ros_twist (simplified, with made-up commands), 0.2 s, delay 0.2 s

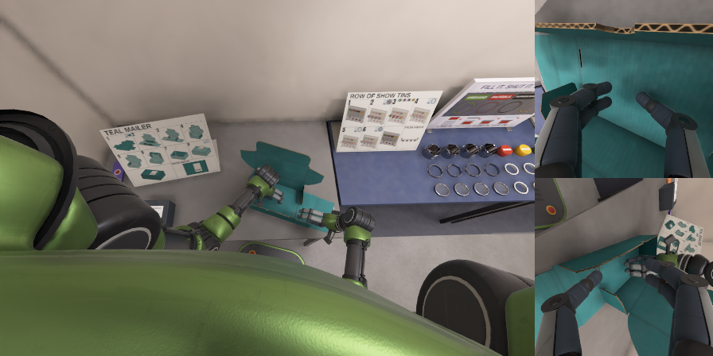R 313 -93 116, 8 83 -56, 6 56 83, 59, tips 0 -39 146, 12 37 147, -12 37 147. L 387 54 31, -4 -44 -90, 7 89 -44, 33, tips 0 26 145, 12 -25 147, -12 -24 146. Base. Camera 88 14 1002, 37 9 -92, 24 -97 0

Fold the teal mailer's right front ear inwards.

right_twist: {linear: {x: -0.002, y: 0.001, z: 0.001}, angular: {x: 0.00, y: 0.00, z: 0.00}}
right_gripper: {position: 0.059}
right_thumb: {thumb_x: 0.000, thumb_y: 0.000, thumb_z: 0.000}
right_index: {index_x: 0.000, index_y: 0.000, index_z: 0.000}
right_middle: {middle_x: 0.000, middle_y: 0.000, middle_z: 0.000}
left_twist: {linear: {x: 0.000, y: 0.000, z: -0.012}, angular: {x: 0.00, y: 0.00, z: 0.00}}
left_gripper: {position: 0.033}
left_thumb: {thumb_x: 0.000, thumb_y: 0.008, thumb_z: 0.000}
left_index: {index_x: 0.000, index_y: 0.000, index_z: 0.000}
left_middle: {middle_x: 0.000, middle_y: 0.000, middle_z: 0.000}
cmd_vel: {linear: {x: 0.000, y: 0.002}, angular: {z: 0.00}}
